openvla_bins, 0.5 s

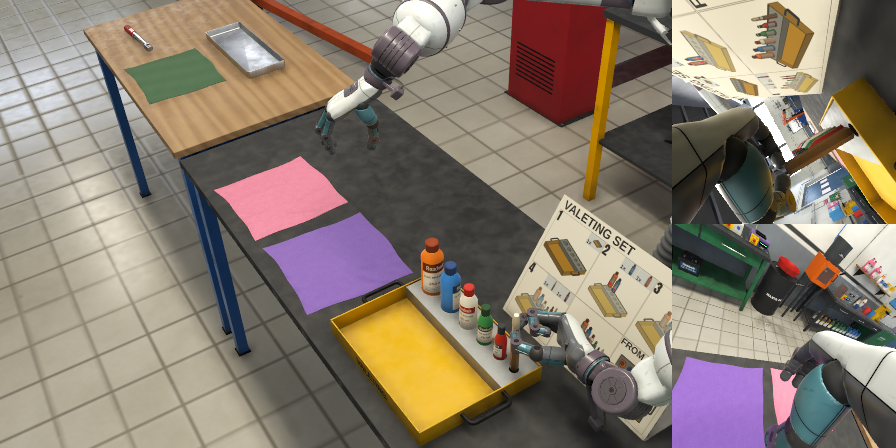R 35 -183 1774, 11 72 68, -99 5 10, 69, tips 21 13 153, 30 102 155, 5 103 154. L 342 203 1501, -91 -16 39, -40 61 -68, 2, tips 25 -42 133, 27 -72 135, 9 -56 78. Base. Camera 1288, -9 -77 -63

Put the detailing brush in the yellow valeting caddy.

128 128 128 128 128 128 148 128 128 128 128 128 128 128 128 128 128 132 131 128 128 128 0 128 128 128 128 128 128 128 128 128 128 128 128
